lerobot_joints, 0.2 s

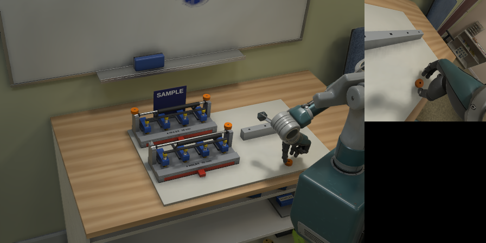R joints 111 60 -131 134 70 -102 161, 366 -288 48, 0 0 -100, 4 -100 0, 35, tips 15 21 125, 23 71 125, 6 72 125, -10 40 66, -22 39 60. Torso joints 567. Camera -320 953 1197, 56 -57 -60, -69 -72 4
{"j1.pos": 111.3, "j2.pos": 60.2, "j3.pos": -130.7, "j4.pos": 134.0, "j5.pos": 69.6, "j6.pos": -102.2, "j7.pos": 160.8, "grip.pos": 37, "thumb_x.pos": 14.9, "thumb_y.pos": 21.5, "thumb_z.pos": 124.5, "index_x.pos": 23.4, "index_y.pos": 71.4, "index_z.pos": 125.3, "middle_x.pos": 6.2, "middle_y.pos": 71.9, "middle_z.pos": 124.9, "ring_x.pos": -10.2, "ring_y.pos": 40.5, "ring_z.pos": 66.0, "little_x.pos": -21.8, "little_y.pos": 38.7, "little_z.pos": 59.7, "t1.pos": 567.1}

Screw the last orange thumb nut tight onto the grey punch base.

{"j1.pos": 109.3, "j2.pos": 60.8, "j3.pos": -128.8, "j4.pos": 133.7, "j5.pos": 68.9, "j6.pos": -103.1, "j7.pos": 160.6, "grip.pos": 37, "thumb_x.pos": 14.3, "thumb_y.pos": 21.4, "thumb_z.pos": 124.3, "index_x.pos": 23.4, "index_y.pos": 71.3, "index_z.pos": 125.3, "middle_x.pos": 6.2, "middle_y.pos": 71.9, "middle_z.pos": 124.9, "ring_x.pos": -10.3, "ring_y.pos": 40.6, "ring_z.pos": 66.1, "little_x.pos": -21.3, "little_y.pos": 39.2, "little_z.pos": 59.3, "t1.pos": 567.0}
